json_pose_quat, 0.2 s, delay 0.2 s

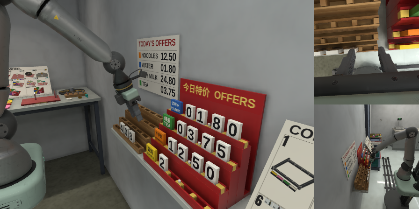R 481 -39 154, 34 0 -94, 1 -100 0, 44. Base. Camera 184 -683 408, 50 82 -28, 85 -52 0
{"arm": {"position": [0.481, -0.039, 0.154], "rotation": [0.000, 0.985, 0.004, 0.174], "gripper": 0.044}, "base": [0.000, 0.000, 0.000]}

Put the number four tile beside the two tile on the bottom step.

{"arm": {"position": [0.481, 0.059, 0.149], "rotation": [-0.001, 0.985, 0.004, 0.173]}}
